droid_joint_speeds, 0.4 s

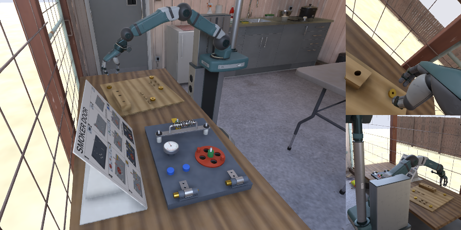R joints 90 51 63 30 0, 75 -739 121, 0 1 -100, 0 -100 -1, 36, tips 15 21 124, 24 72 125, 7 73 125. Torso joints 630. Base. Camera 1330 -804 581, -80 29 -53, 33 94 1

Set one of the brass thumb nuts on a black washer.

[0.17, 0.38, -0.47, 0.08, 0.01, 0.62, 0.000, 0.000, 0.000, 0.000, 0.000, 0.000, 0.000, 0.000, 0.000, 0.000, 0.000, 0.000, 0.000]
